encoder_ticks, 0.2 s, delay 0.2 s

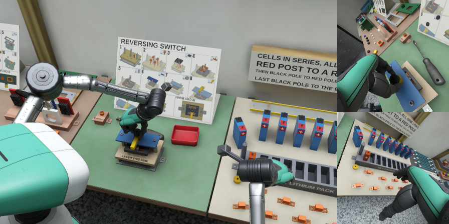R joints 74 65 -40 109 -113 89 -147, 534 -309 1069, 0 0 -100, 100 0 0, 96, tips 15 -12 123, 21 106 124, 4 106 125, -13 107 122, -28 104 102. L joints 127 23 -122 88 105 -107 160, 502 179 980, 1 0 -100, 28 -96 0, 12, tips 14 -27 124, 15 -64 125, 6 -45 63, -10 -43 56, -22 -42 51. Torso joints 225. Base. Camera -41 -550 1926, 50 52 -69, 68 -73 -5
2888,2793,1595,3286,760,3058,375,96,15,-12,123,21,106,124,4,106,125,-13,107,122,-28,104,102,3491,2312,655,3053,3240,830,3866,12,14,-27,124,15,-64,125,6,-45,63,-10,-43,56,-22,-42,51,225,0,0,2048

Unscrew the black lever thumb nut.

2887,2792,1594,3284,759,3057,375,96,15,-12,123,21,106,124,4,106,125,-13,107,122,-28,104,102,3485,2278,628,2977,3329,813,3948,0,18,-39,122,17,-54,122,6,-45,63,-10,-42,56,-21,-42,52,226,0,0,2048
